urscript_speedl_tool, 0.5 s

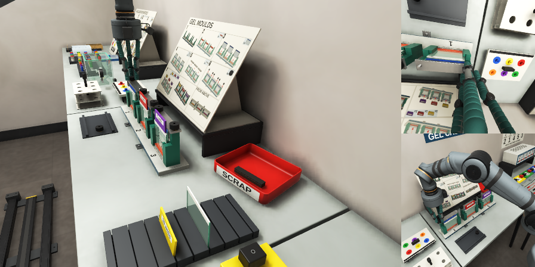R -258 264 956, 0 100 0, -97 0 23, 24. Base. Camera 399, 1 47 88, 100 -2 0

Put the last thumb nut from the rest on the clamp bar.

speedl(in_tool([0.000, 0.000, -0.022, 0.00, 0.00, 0.00]), a=5)
rq_move(195)
set_base([0.000, 0.000, 0.000])
